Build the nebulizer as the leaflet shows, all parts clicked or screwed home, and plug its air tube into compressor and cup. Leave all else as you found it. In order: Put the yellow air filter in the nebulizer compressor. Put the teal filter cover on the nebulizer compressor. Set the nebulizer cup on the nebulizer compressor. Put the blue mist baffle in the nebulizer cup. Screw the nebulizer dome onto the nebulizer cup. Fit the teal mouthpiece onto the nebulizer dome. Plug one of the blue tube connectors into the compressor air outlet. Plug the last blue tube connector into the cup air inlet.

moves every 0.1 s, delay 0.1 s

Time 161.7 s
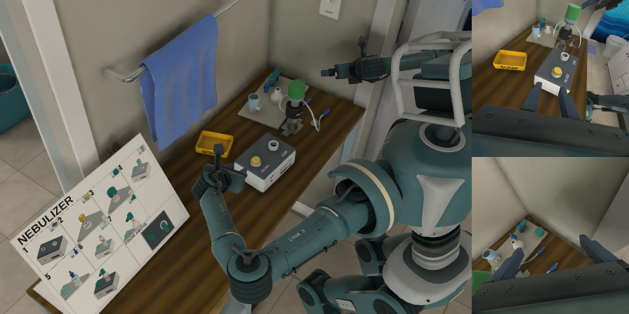C548 R584755582475562574595502530110e669728564 L502767483536554576591499458034e506721372

hold
hold
R500500500
hold
R499501501500500500460
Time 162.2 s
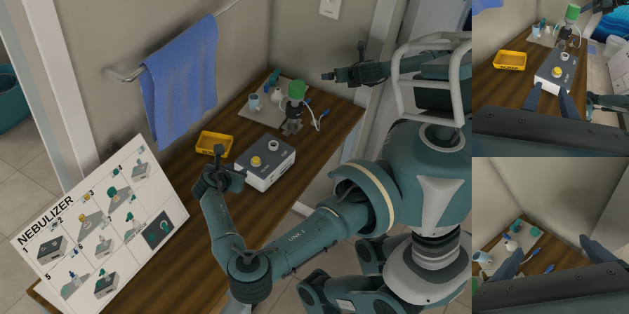C548 R586760584479562575596500527110e669728564 L502767483536554576591499458034e506721372

R493505502500500500460
R486510505500500500460
R477517508500501500460
R469523511500501500466
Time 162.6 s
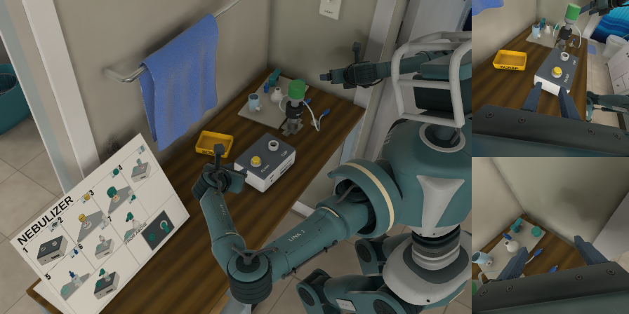C548 R582763585479562576596500527087e667730564 L502767483536554576591499458034e506721372

R465524512
R467523511
R475518508
R484512506
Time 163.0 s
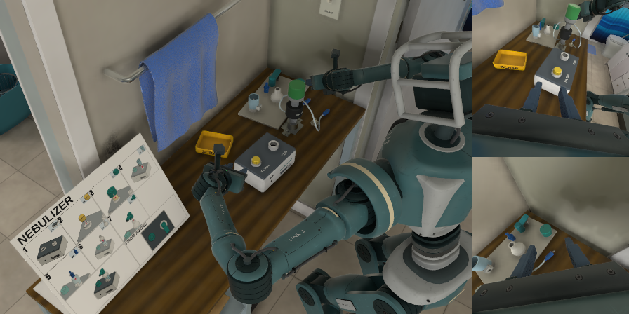C548 R569773590480562576597500526057e653735563 L502767483536554576591499458034e506721372

R492505503
hold
hold
R500501501501500500494
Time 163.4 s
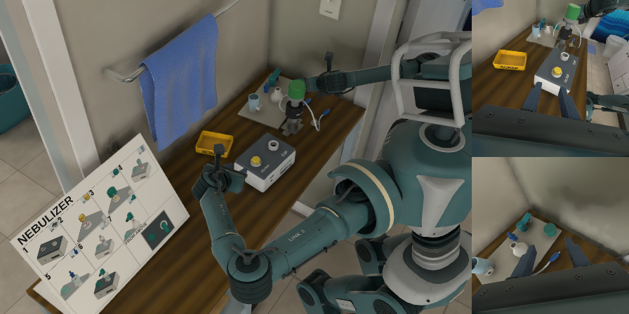C548 R564776591480562576597500526057e649736563 L502767483536554576591499458034e506721372

R499505506e500499500
R497511513500499500500e499499500
R494517522
R492522527
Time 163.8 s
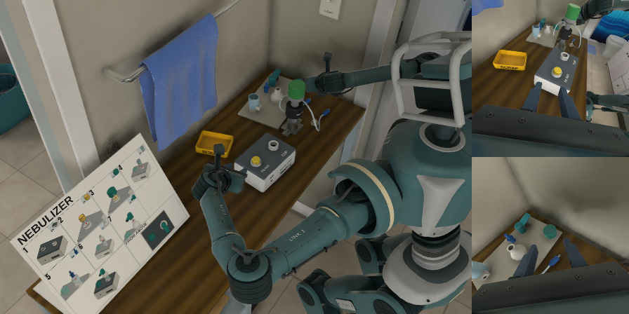C548 R564778594479561576596500527051e649736563 L502767483536554576591499458034e506721372

R492523526
R493521524501499500500
R494518522
R494517520
